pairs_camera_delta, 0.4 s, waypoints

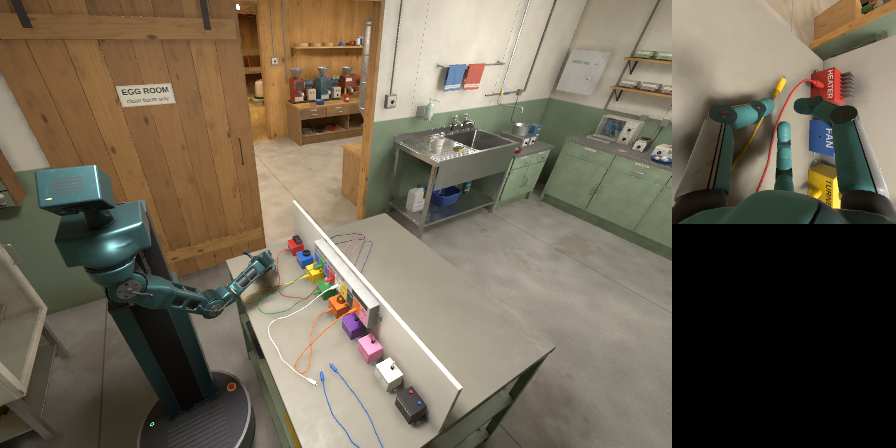R -334 189 1537, 14 3 99, 92 -38 -12, 27, tips 0 -22 153, 19 11 152, -19 11 153. Base. Camera 1943, 3 -83 -56

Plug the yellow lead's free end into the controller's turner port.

position x=+5 y=-14 z=+53 rotation rx=+0.0 ry=+1.4 rz=+1.0 grip=-1 index index_x=+0 index_y=+0 index_z=+0 middle middle_x=+0 middle_y=+0 middle_z=+0 | base forward=+0 left=+0 turn_left=+0.0
